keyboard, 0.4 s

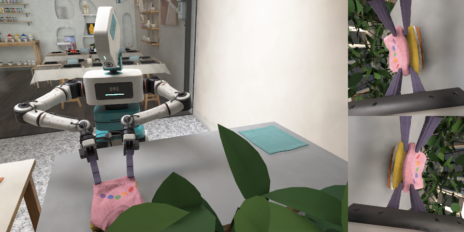R -302 600 746, 37 59 -72, 19 -81 -56, 25. L -180 600 788, 15 58 -80, -19 81 56, 25. Base. Camera 1478, 0 38 92, 100 0 0

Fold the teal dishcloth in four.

R> a5 r3 w15 L> a6 r3 w15
